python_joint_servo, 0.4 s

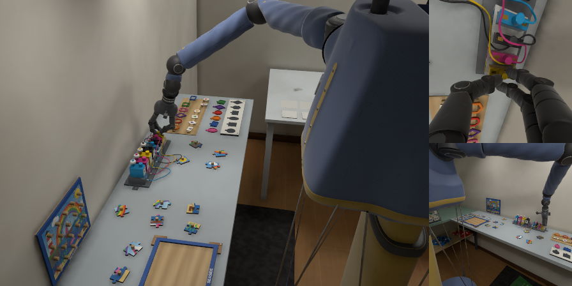R joints 85 61 -119 86 -43 -9 105, 798 -582 870, 29 -4 -96, 95 17 28, 0, tips 0 -7 172, 15 19 179, -15 1 173. Torso joints 873. Base. Camera 265 1012 1842, 14 -84 -53, -99 -17 1
arm.servo_j([1.491, 1.061, -2.071, 1.500, -0.754, -0.152, 1.832])
arm.gripper.move(0.000)
arm.move_thumb(0.000, -0.007, 0.172)
arm.move_index(0.015, 0.019, 0.179)
arm.move_middle(-0.015, 0.001, 0.173)
torso.move(0.873)
base.move(0.000, 0.000, 0.000)

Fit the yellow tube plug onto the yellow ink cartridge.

arm.servo_j([1.514, 1.063, -2.099, 1.484, -0.735, -0.086, 1.657])
arm.move_thumb(0.000, 0.017, 0.158)
arm.move_index(0.015, -0.011, 0.165)
arm.move_middle(-0.015, -0.014, 0.165)
